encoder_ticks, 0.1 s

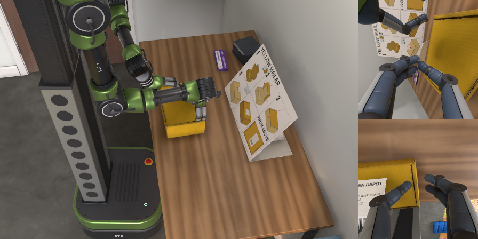R joints -17 -4 92 39 -85 93, 407 -54 148, 0 -2 -100, 20 -98 2, 25, tips 0 -22 146, 12 20 147, -12 20 147. L joints -68 -22 105 -20 -80 83, 320 40 186, 85 17 -50, -49 -10 -87, 0, tips 0 6 144, 12 -6 146, -12 -8 146. Torso joints 838. Base. Camera 331 -1105 1445, 0 62 -79, 100 1 0
1857,2007,3089,2489,1080,3106,25,0,-22,146,12,20,147,-12,20,147,1270,1794,3246,1821,1140,2990,0,0,6,144,12,-6,146,-12,-8,146,838,0,0,2048

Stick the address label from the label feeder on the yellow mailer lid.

1857,2007,3089,2489,1080,3106,26,0,-22,146,12,21,147,-12,21,147,1272,1796,3240,1823,1144,2989,0,0,-1,141,12,1,142,-12,-1,143,838,0,0,2048
